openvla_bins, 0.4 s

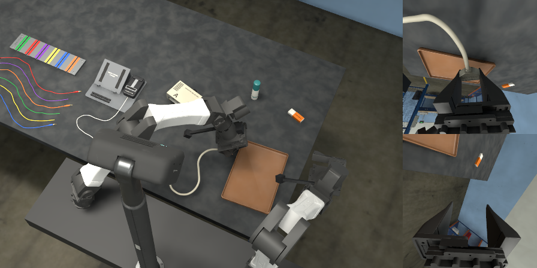R 358 94 1663, 30 -38 87, 6 -91 -42, 75. L 86 53 1762, 40 52 75, 1 -83 56, 39. Camera 1634, 2 -50 -87

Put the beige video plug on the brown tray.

140 138 124 126 130 134 255 173 180 134 141 156 163 118
